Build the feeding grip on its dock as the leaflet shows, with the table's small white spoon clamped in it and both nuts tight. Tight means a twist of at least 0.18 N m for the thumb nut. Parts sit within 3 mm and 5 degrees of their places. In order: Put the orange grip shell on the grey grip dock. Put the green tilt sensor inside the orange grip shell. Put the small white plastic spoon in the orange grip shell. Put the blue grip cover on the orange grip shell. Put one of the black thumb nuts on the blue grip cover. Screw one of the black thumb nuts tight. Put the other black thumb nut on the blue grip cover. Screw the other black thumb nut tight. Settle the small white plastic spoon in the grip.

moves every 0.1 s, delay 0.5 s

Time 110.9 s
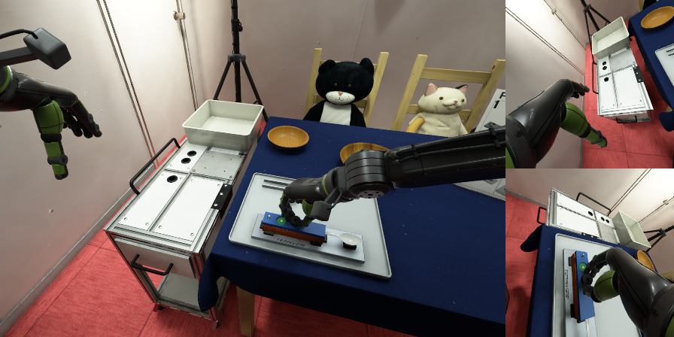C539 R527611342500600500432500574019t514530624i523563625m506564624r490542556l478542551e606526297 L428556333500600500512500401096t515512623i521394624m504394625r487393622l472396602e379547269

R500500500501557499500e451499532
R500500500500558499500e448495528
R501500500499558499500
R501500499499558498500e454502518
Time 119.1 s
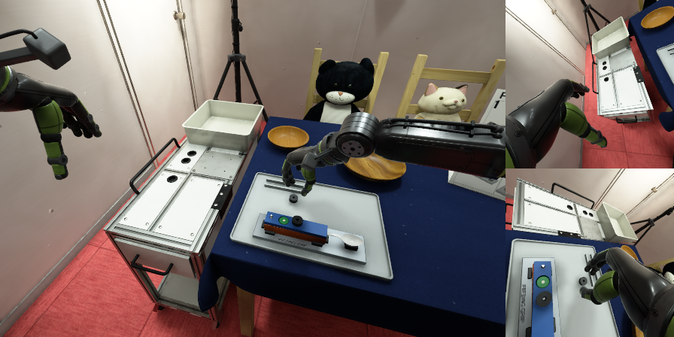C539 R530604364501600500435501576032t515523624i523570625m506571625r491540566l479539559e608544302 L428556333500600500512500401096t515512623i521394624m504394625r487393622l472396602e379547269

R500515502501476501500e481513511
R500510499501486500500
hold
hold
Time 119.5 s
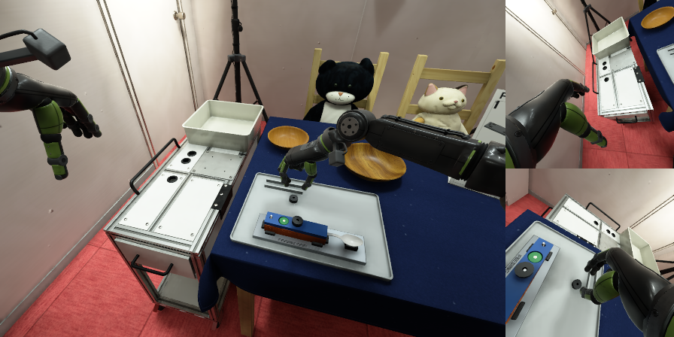C539 R531611371501600499406501534032t515523624i523570625m506571625r491540566l479539559e603555307 L428555333500600500512500401096t515512623i521394624m504394625r487393622l472396602e378546269

hold
hold
hold
R501501498
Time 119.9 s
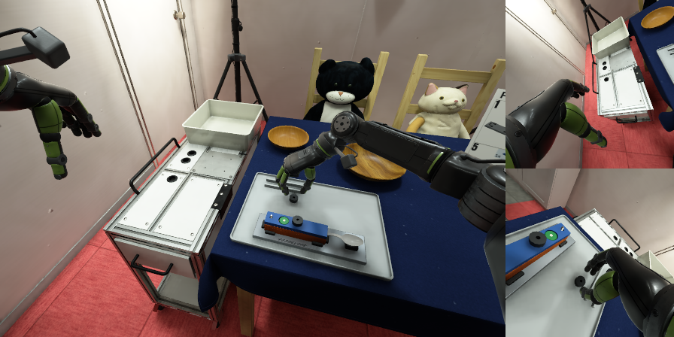C539 R531618372500600499400500503032t515523624i523570625m506571625r491540566l479539559e595564311 L428555333500600500512500401096t515512623i521394624m504394625r487393622l472396602e379546269

R501504497
R501509498
R501512499
R500511499
R500507499
R500503499
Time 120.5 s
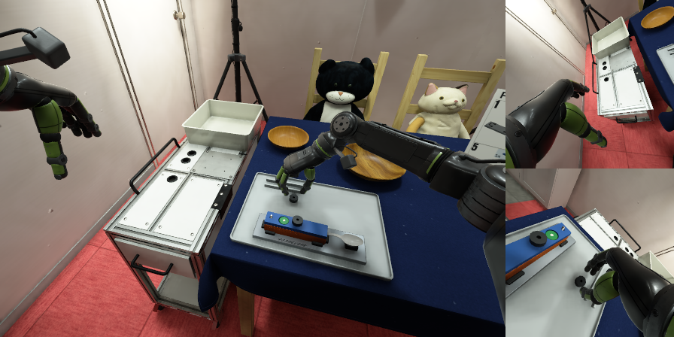C539 R531618372501600500400501504032t515523624i523570625m506571625r491540566l479539559e596564311 L428555333500600500512500401096t515512623i521394624m504394625r487393622l472396602e379546269

hold
hold
hold
hold
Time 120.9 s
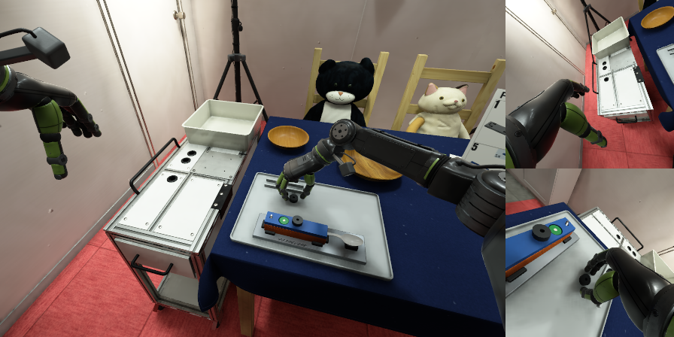C539 R531623371501600499400501504032t515523624i523570625m506571625r491540566l479539559e595566311 L428555333500600500512500401096t515512623i521394624m504394625r487393622l472396602e379546269

Rt500505500i500495500m500495500
hold
Rt500505500i500495500m500495500
Rt500505500i500495500m500495500
Rt500505500i500495500m500495500
Rt500501500i500499500m500499500
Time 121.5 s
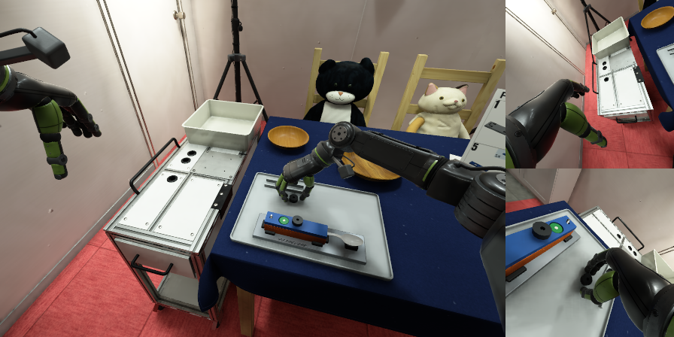C539 R531624371501600500400501504032t515523624i523570625m506570625r491540566l479539559e595567311 L428555333500600500512500401096t515512623i521394624m504394625r487393622l472396602e379546269

Rt501506498i500498499m500499499r500500499l500500499
Rt501510497i499496498m500497498r500500497l500500497
hold
Rt501510497i499493498m500495498r500500497
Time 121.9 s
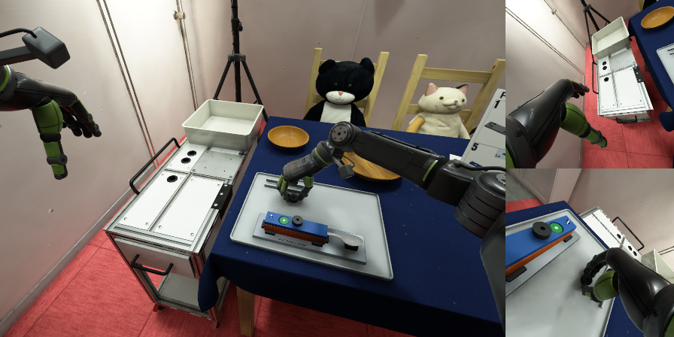C539 R531624371501600500400501504021t515528625i524564626m506564625r491540566l479539559e595567311 L428555333500600500512500401096t515512623i521394624m504394625r487393622l472396602e379546269

Rr500500497l501501498
Rl501501498
Ri499494499r499500497l501501498
Rr499500497l500500498
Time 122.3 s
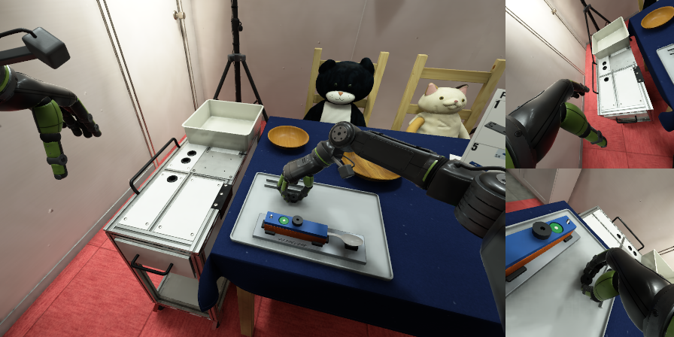C539 R531624371501600500400501504019t515530624i524564625m506564625r491540564l479539558e595567311 L428555333500600500512500401096t515512623i521394624m504394625r487393622l472396602e379546269

hold
Rr500501497l500500498
hold
R500498500
Ri499494498r500501499l500501499
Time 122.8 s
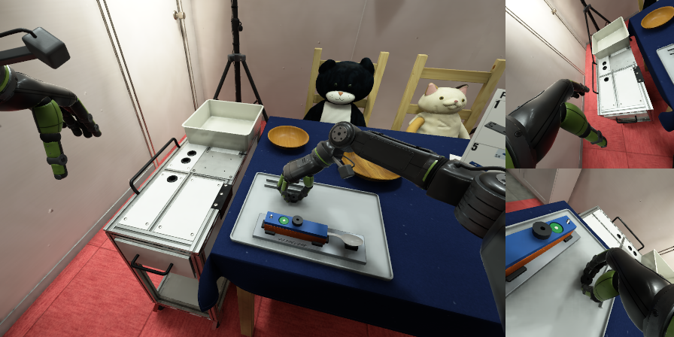C539 R531624371501600500400501504019t515530624i524564625m506563625r490540560l479540554e595567311 L428555333500600500512500401096t515512623i521394624m504394625r487393622l472396602e379546269

hold
R500499499
R500494499t502510498r499502499l500501499
R500485499
R500479499500494500500
R500479499500482500500t502511497
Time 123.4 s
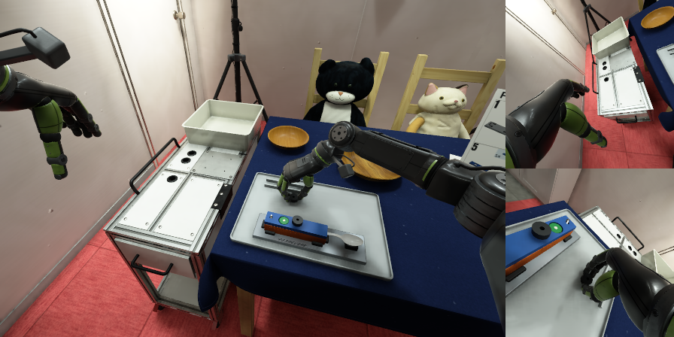C539 R531624372501600500400501504019t515530624i524564626m506563625r490541557l479541552e595567311 L428555333500600500512500401096t515512623i521394624m504394625r487393622l472396602e379546269

R499479498500470500500i499494498
R497476496500461500500e461487518
R493475491500455500500t501511497i499493498e453484519
R489477486500453500500e451486515
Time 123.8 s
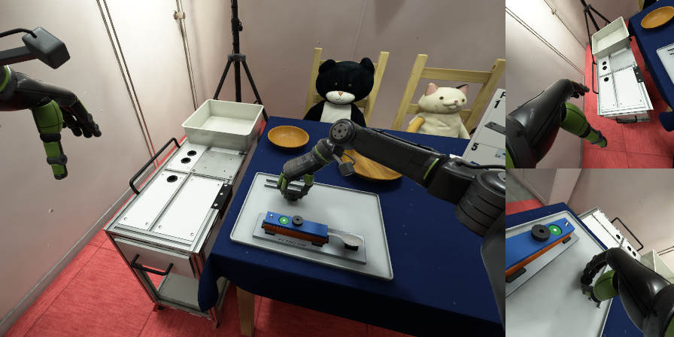C539 R531621372501600499400501504019t515530624i524563625m506563625r490543556l478542551e595566311 L428555333500600500512500401096t515512623i521394624m504394625r487393622l472396602e379546269

R486483481500453500500e453489513
R485489479499453500500e456492508
R484495477499453500500e463492506
R483497476500453499500e470483503 Le501501501
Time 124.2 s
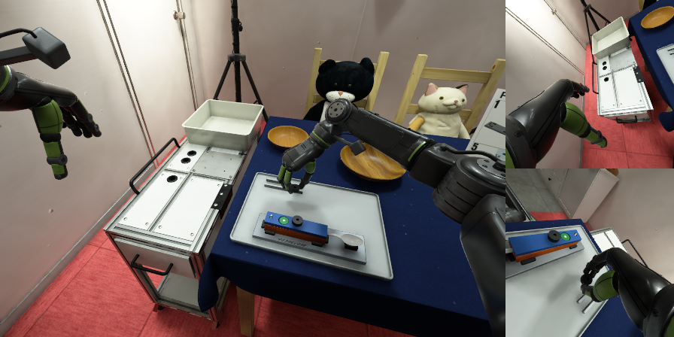C539 R531612371501600500407501464019t515530624i524564625m506563625r489543556l478542551e585562316 L428556333500600500512500401096t515512623i521394624m504394625r487393622l472396602e379546269

R482498475500453499500e474476500
R483500475500453500500e477475499
R484502476499453500500e479481498
R485504476499454500500e484488498
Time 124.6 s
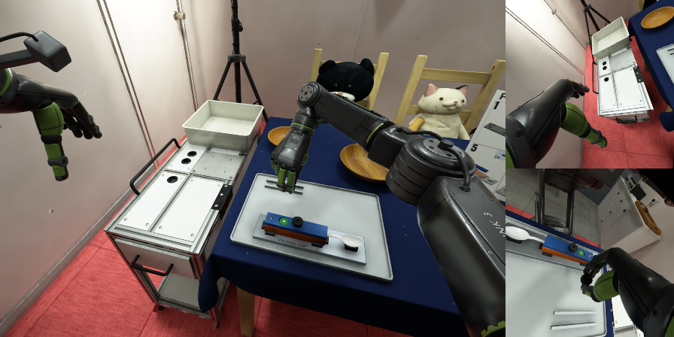C539 R525605364500600500451500413018t515530624i524563625m506563625r489543556l478542551e567558322 L428556333500600500512500401096t515512623i521394624m504394625r487393622l472396602e379547268

R487506481500460500500
R493508488500471500500
R497506494500484500500
R500502498500494500500
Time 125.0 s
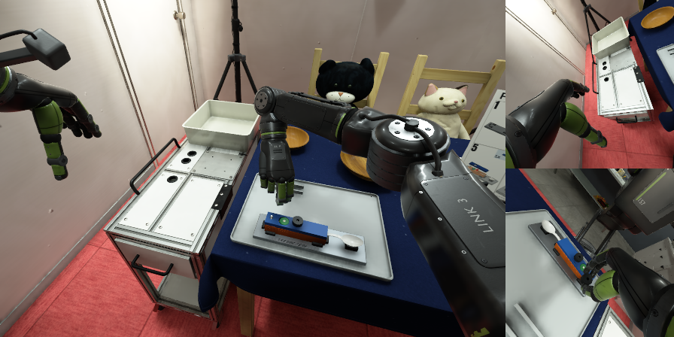C539 R518604354501600501520500402018t515530624i524563625m506563625r489543556l478542551e556548322 L428556333500600500512500401096t515512623i521394624m504394625r487393622l472396602e379546268

hold
R501499499
hold
R501500499
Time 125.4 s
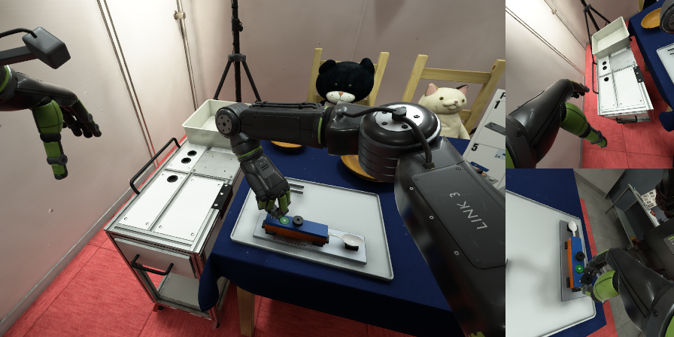C539 R513607347502600501571499429018t515530624i524563625m506563625r489543556l478542551e551545322 L428556333500600500512500401096t515512623i521394624m504394625r487393622l472396602e379546269

R502500499
R503500499500500501500
hold
hold
hold
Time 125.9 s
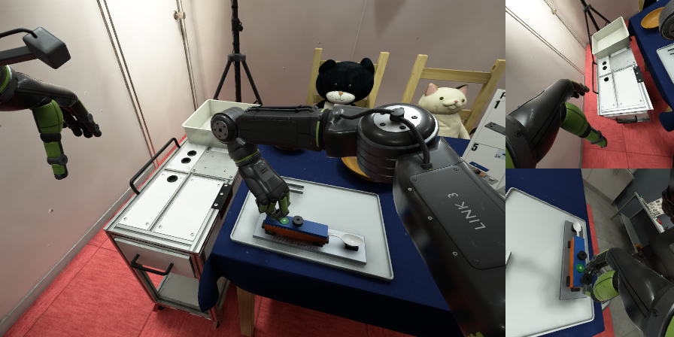C539 R512608346502600501574499433018t515530624i524563625m506563625r489543556l478542551e551545322 L428556333500600500512500401096t515512623i521394624m504394625r487393622l472396602e379546269

hold
R501500500
R501502500
R501504499
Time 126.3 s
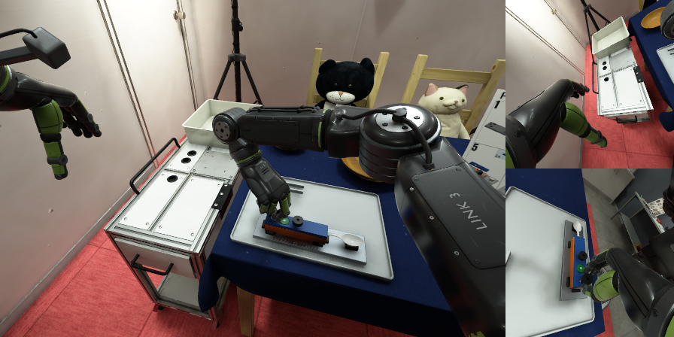C539 R513608346501600500574499433018t515530624i524563625m506563625r489543556l478542551e552545322 L428556333500600500512500401096t515512623i521394624m504394625r487393622l472396602e379546269

R501504499
R501503499
R501502500
hold
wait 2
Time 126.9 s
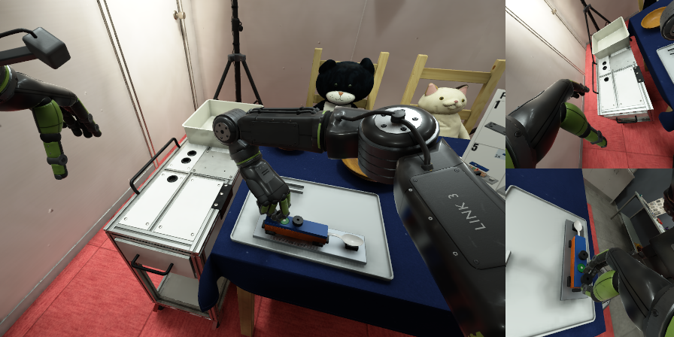C539 R513609346501600500574499433018t515530624i524563625m506563625r489543556l478542551e552546322 L428556333500600500512500401096t515512623i521394624m504394625r487393622l472396602e379546269

hold
hold
hold
hold
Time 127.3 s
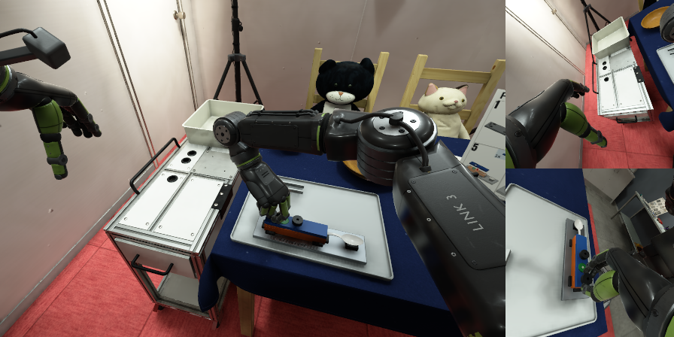C539 R513610346501600500574499433018t515530624i524564625m506563625r489543556l478542551e551547322 L428556333500600500512500401096t515512623i521394624m504394625r487393622l472396602e379546269

R501500500500521500500e502503500
R501500500500543500500
R502500500500553500500e519508501
R502500500500554500500
R502500500500554500500e536504498
R502499499500554500500t504511497i498493498
R502499499500554500500e549498491
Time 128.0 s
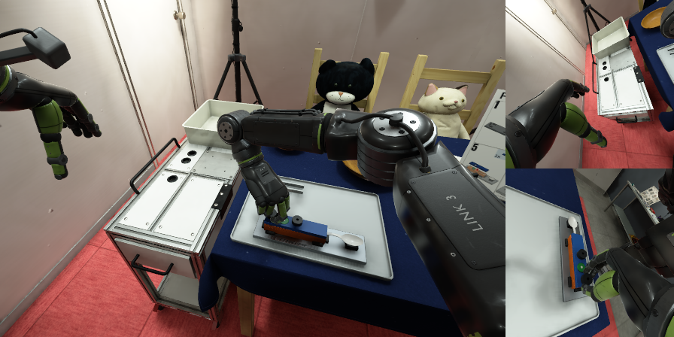C539 R513610347502600501559500419018t514530624i524563625m506564625r489543556l478542551e552547322 L428556333500600500512500401096t515512623i521394624m504394625r487393622l472396602e379546269

R502500499500554500500
R502499499501554500500e551492483
R502499499501554501500e547485480
R502500498501554501500
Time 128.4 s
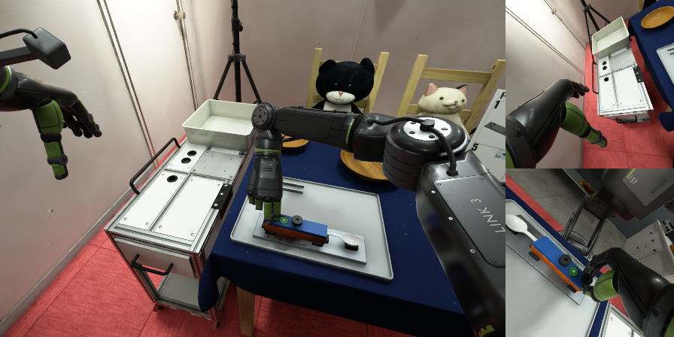C539 R513610347502600500482500402018t514530624i524563625m506564625r489543556l478542551e563550322 L428556333500600500512500401096t515512623i521394624m504394625r487393622l472396602e379546269

R501500498501552501500
R500499498500546501500e517470483
R500500497500539500500
R499500497500534500500
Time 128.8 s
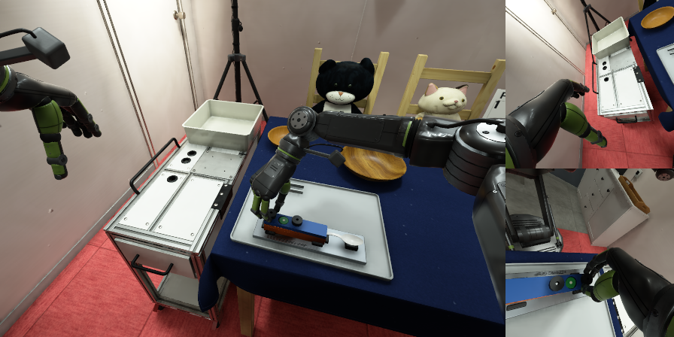C539 R513611347502600500417502445018t515530624i524564625m506564625r489543556l478542551e583548317 L428556333500600500512500401096t515512623i521394624m504394625r487393622l472396602e379546269

R499500497500527500500
R499500497500519500500
R500500498500515500500e477471496
R500501498500514499500e486484498
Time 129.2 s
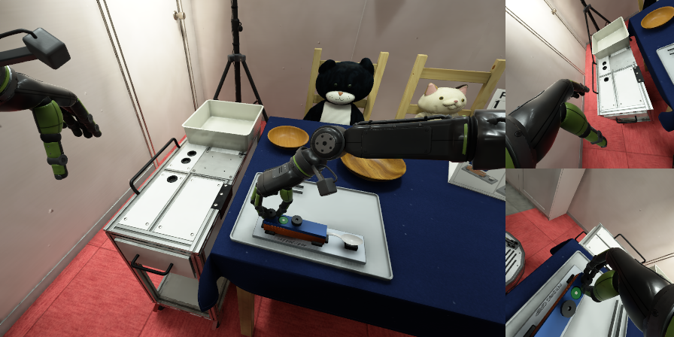C539 R513611347501600500402501521018t515530624i524564625m506563625r489543556l478542551e596533308 L428555333500600500512500401096t515512623i521394624m504394625r487393622l472396602e378546269

R500501498500515499500e494494500
R500500498500515499500
R500500498500515500500e510514503
R500501498500522499500e518529507
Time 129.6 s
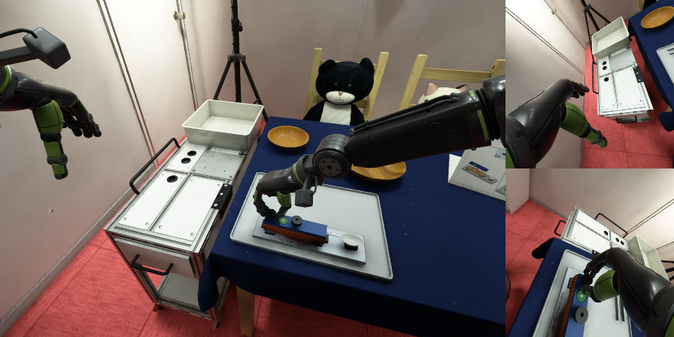C539 R513611347500600500413500549018t515530624i523563625m506563625r489543556l478542551e589520306 L428555333500600500512500401096t515512623i521394624m504394625r487393622l472396602e379546269

R501501499500534499500e513538512
R501500500501544499500
R501500500501550499500
R499500499500553499500e458501519
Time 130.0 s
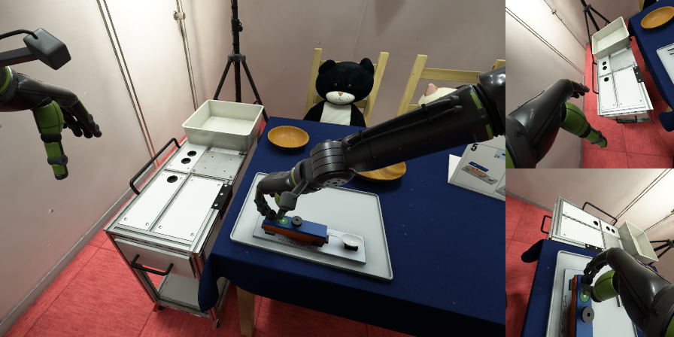C539 R513611346500600500426500567018t515530624i523563625m506563625r489543556l478542551e586517305 L428556333500600500512500401096t515512623i521394624m504394625r487393622l472396602e379546269

R499500499500555499500
R500500499500555499500e449503515
R500500500500554499500
R500500500500554498500
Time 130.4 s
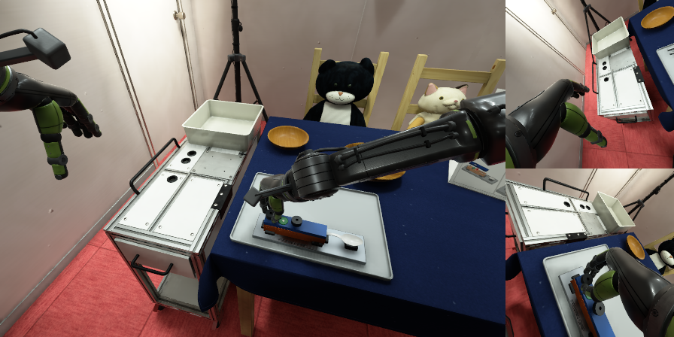C539 R513611346500600500470500595018t515530624i523563625m506563625r489543556l478542551e590528309 L428556333500600500512500401096t515512623i521394624m504394625r487393622l472396602e378546269

R500499499500555498500e461513508
R500500499499548499500
R500500499499527499500
hold
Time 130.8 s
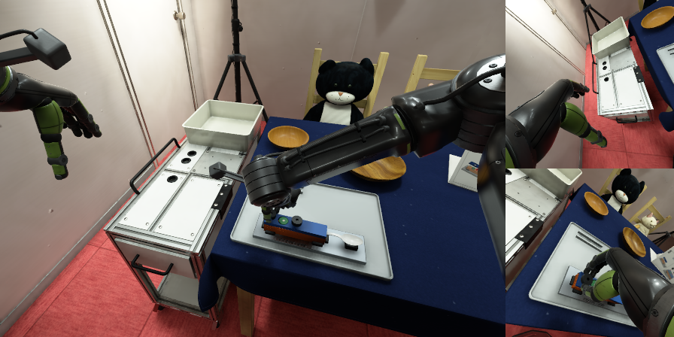C539 R513611346499600501548499588018t515530624i523563625m506563625r489543556l478542551e572528316 L428556333500600500512500401096t515512623i521394624m504394625r487393622l472396602e379546269

R501499498500501500500
hold
hold
R500500499499499500500t501508499i499495499m500498500
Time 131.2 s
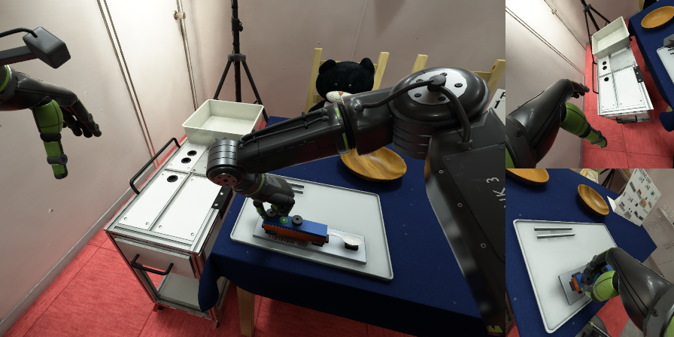C539 R513610346501600502594499534018t515530624i523563625m506563625r489543556l478542551e557533319 L428555333500600500512500401096t515512623i521394624m504394625r487393622l472396602e379546269

R501499499500496500500t500502500i500499500m500499500
R501498499500487500500t500498500i500501500m500501500
R502497500500476500500t500496500i500503500m500503500
R502497500500462500500t500495500i500504500m500505500e521487495
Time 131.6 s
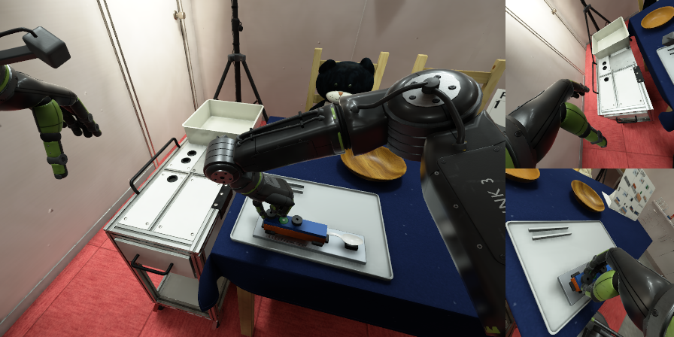C539 R513610346501600502595498532019t515530624i523563625m506563625r489543556l478542551e556534319 L428555333500600500512500401096t515512623i521394624m504394625r487393622l472396602e379546269

R502498500500451501500
R501499499500446501500i500503500r500499501l500500501e540488490
R501499499500445501500m500501500r500498504l501498503
R501498499500444501500m500501500l501498506
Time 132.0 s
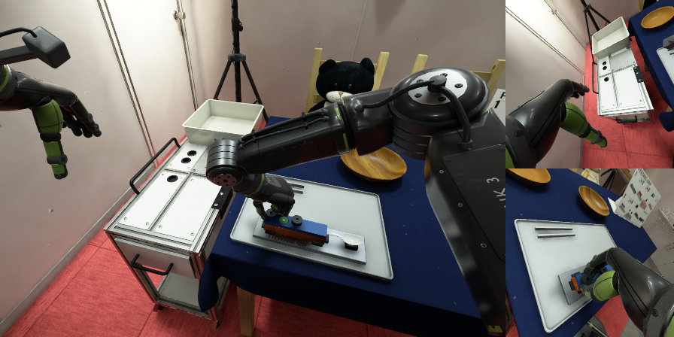C539 R513610346501600501590498544021t515528625i524565626m506564625r489543556l478542551e557533319 L428555333500600500512500401096t515512623i521394624m504394625r487393622l472396602e379546269

R501499499500445501500r500499506l500499503e549502483
R501499499501448501500l501498503
R501498499500452501500l501498503e532501484
R501499500500459501500r500500502e518493487
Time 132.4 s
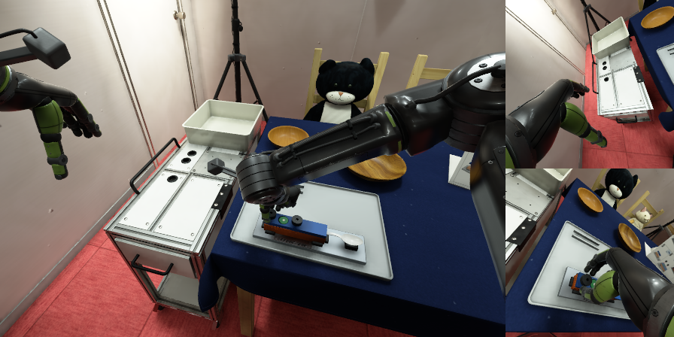C539 R513610347501600501537499593030t515524625i524569626m506569625r490542556l478542551e570528316 L428556333500600500512500401096t515512623i521394624m504394625r487393622l472396602e379546269

R501498501500469501500r500500502l500500502
R501498500500475501500r500500502e500490495
R501499500500477501500r500500502l500501501
R500499501501477501500e509514501
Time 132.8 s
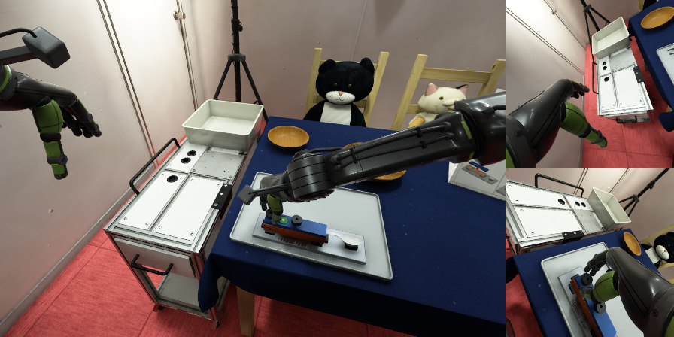C539 R513610346501600500459500591031t515524625i524569626m506570625r490541562l478540556e589529310 L428555333500600500512500401096t515512623i521394624m504394625r487393622l472396602e379546269

R501499501501475500500e519535503
R502499500500473500500e519545504
R502499500500472500500e512545505
R502499500500471500500e503541507
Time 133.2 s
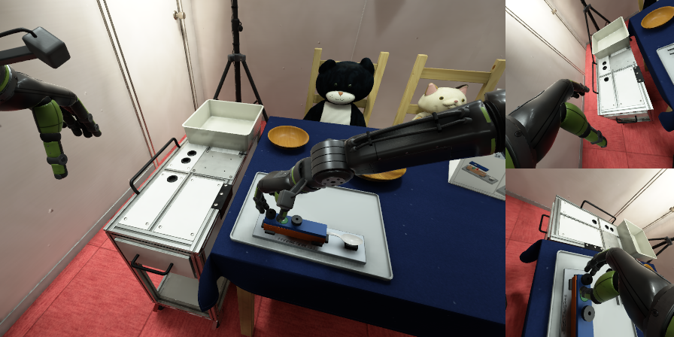C539 R513610346501600500423501563031t515524625i524569626m506570625r490541565l478539559e594525306 L428555333500600500512500401096t515512623i521394624m504394625r487393622l472396602e379546269

R501499500501463500500e494543510
R501499500501454500500
R501500500500448500500
R499498500500445500500
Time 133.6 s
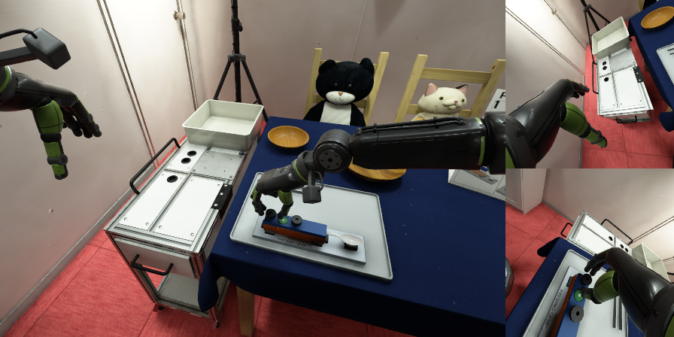C539 R513610346501600500405501531031t515524625i524569626m506570625r490541566l478539559e599537307 L428556333500600500512500401096t515512623i521394624m504394625r487393622l472396602e379546269

R499499499500444500500
R499499499500444500500e446499519
R500499499500444499500e445491515
R500499499501444499500
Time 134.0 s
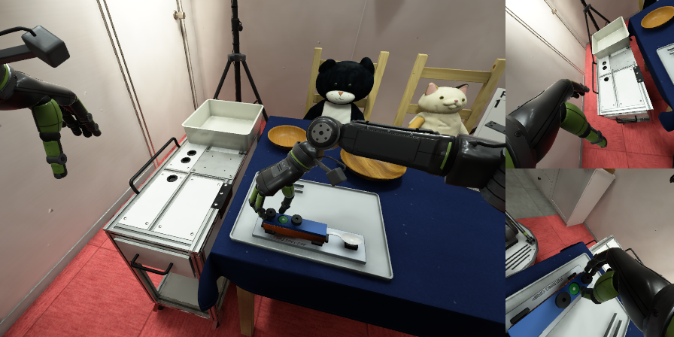C539 R513610347501600500404501472031t515524625i524570626m506570625r490541566l478539559e597553311 L428555333500600500512500401096t515512623i521394624m504394625r487393622l472396602e379546269

R500499500501444499500e451489506
R500499500501444499500e457483503
R500498500502443499500
R501499500502444499500e477484499
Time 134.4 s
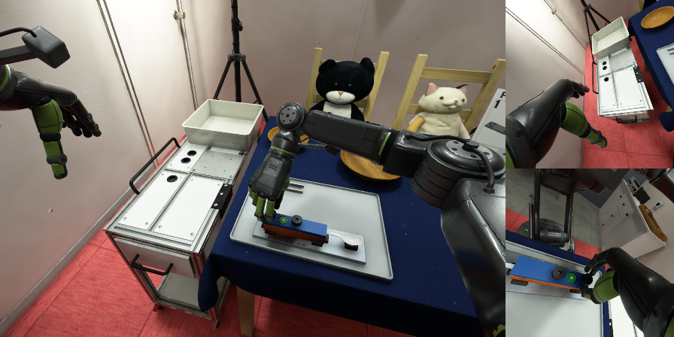C539 R513610346500600499456500410031t515524625i524570626m506570625r490541566l478539559e577558319 L428556333500600500512500401096t515512623i521394624m504394625r487393622l472396602e379547269

R501498500501460499500
R502498500501483499500
hold
hold
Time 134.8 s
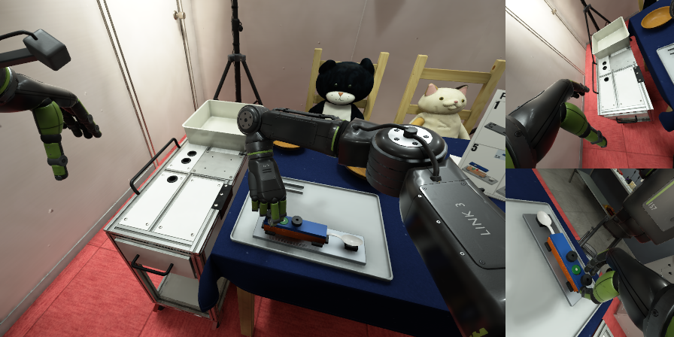C539 R513610346500600499536499407031t515524625i524570626m506570625r490541566l478539559e558553322 L428556333500600500512500401096t515512623i521394624m504394625r487393622l472396602e379546268

Rt500503500i500497500m500498500
Rt500506500i500494500m500495500
Rm500495500
Rt500506500i500494500m500495500
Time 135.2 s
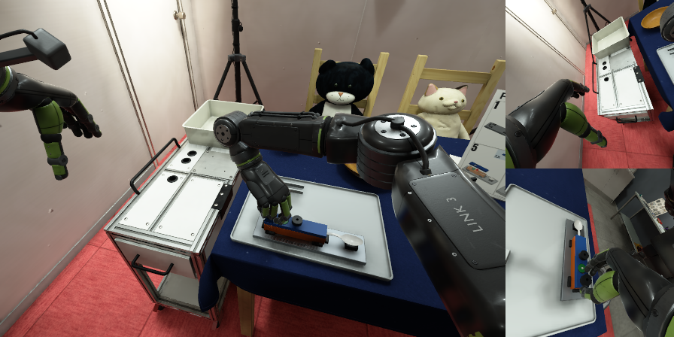C539 R513610346501600500574499433031t515524625i524570626m506570625r490541566l478539559e552549322 L429556333500600500512500401096t515512623i521394624m504394625r487393622l472396602e379546269

Rt500502500i500499500m500499500
Rt500506498i500497499m500498499r500500499
Rt501510497i499496498m500496498r500500497l501500497
Rt501512496i499495498m500495498
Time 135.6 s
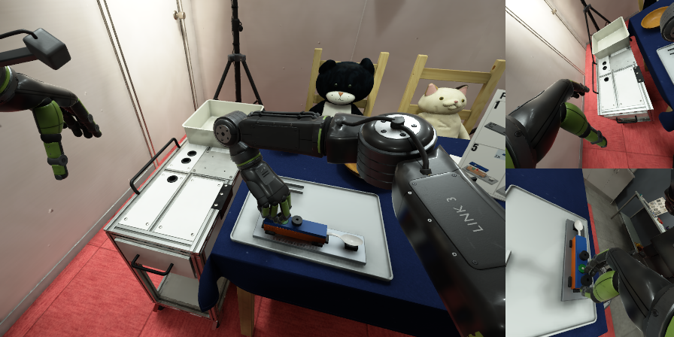C539 R513610346502600501574499433024t515527625i524566626m506567625r490541566l478539559e552549322 L428556333500600500512500401096t515512623i521394624m504394625r487393622l472396602e379546269

Rr500500497
R500499499500516500500i499494499m500494498r500500497l501500498
R500500499500539500500l501500498e506508501
R501500500500554500500r500500497l500500498
R501500500501558500500l500500498e528507500
R501500499501558500500r500501497l500500498
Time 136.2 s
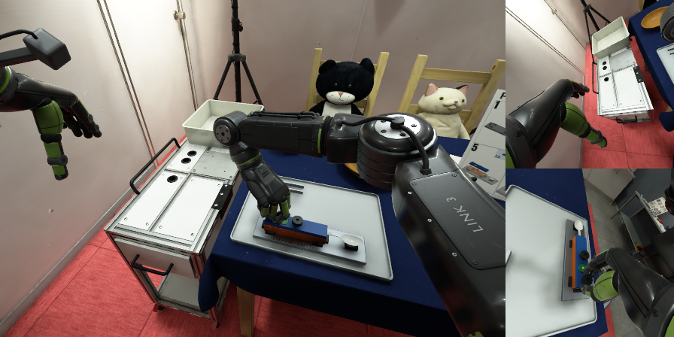C539 R513610346502600501574499433019t515530624i524563625m506565625r490541563l479539557e552549322 L428556333500600500512500401096t515512623i521394624m504394625r487393622l472396602e379546269

R501499499500558501500e546502495
R501499500500558501500r500501498l500501498
R501499500501558500500e553496486
R501499499501558500500i499494498r500501498
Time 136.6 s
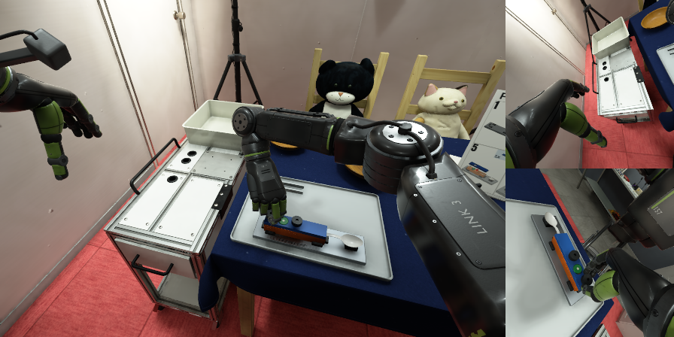C539 R513610347502600500523500403019t515530624i524563626m506565625r490540560l479539554e556552322 L428556333500600500512500401096t515512623i521394624m504394625r487393622l472396602e379546269

R501500499501558501500e549488478
R501500499500553501500r500501499l500501499
R501499499500546501500
R500499499501542500500e517474485
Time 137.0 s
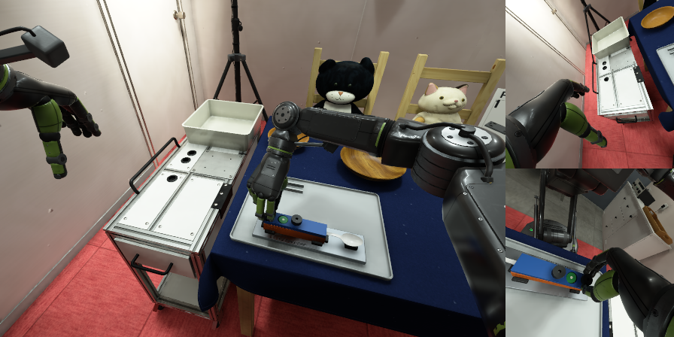C539 R513610347502600500441501419019t515530624i524563626m506564625r490541558l479540552e575552320 L428555333500600500512500401096t515512623i521394624m504394625r487393622l472396602e379546269

R500499498501534500500e504466490
R499499498500527501500
R499500499500524500500e488465496
R500500499500523500500
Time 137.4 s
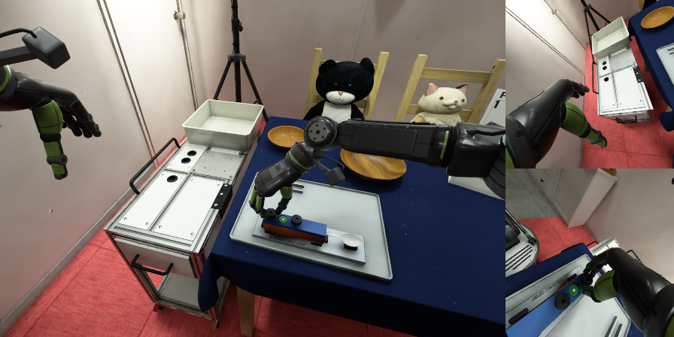C539 R513611347501600499401501488018t515530624i524562625m506564625r490542556l478541551e595547312 L428555333500600500512500401096t515512623i521394624m504394625r487393622l472396602e379546269

R500500498500523500500e486474497
R500500498499524499500e496494500
R501500498499525499500t503512498e505513503
R501500500500527500500e507520505
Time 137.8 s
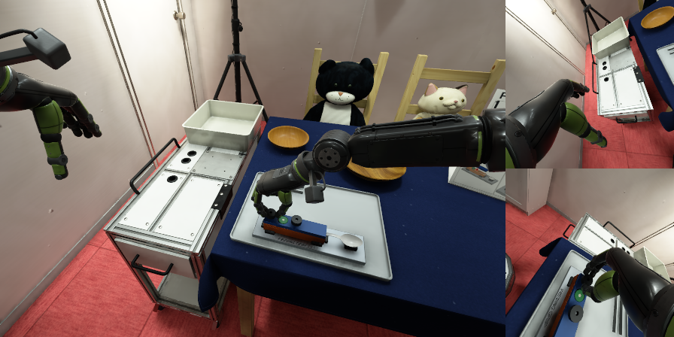C539 R513611347500600500407500536019t514530624i524562625m506564625r490542556l478541551e598535307 L428556333500600500512500401096t515512623i521394624m504394625r487393622l472396602e379546269

R501500500501528500500
R501500500501533500500
R501500500500544500500e474503515
R501500499499553500500
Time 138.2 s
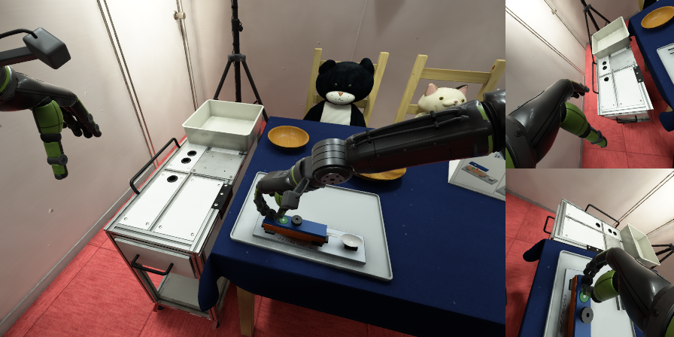C539 R513611346501600500424501565018t514530624i524562625m506564625r490542556l478541551e594525306 L428556333500600500512500401096t515512623i521394624m504394625r487393622l472396602e379546269

R500500499500557499500e450499520
R500500499500559499500
R501500499500560499500e447505515
R501500499499559499500
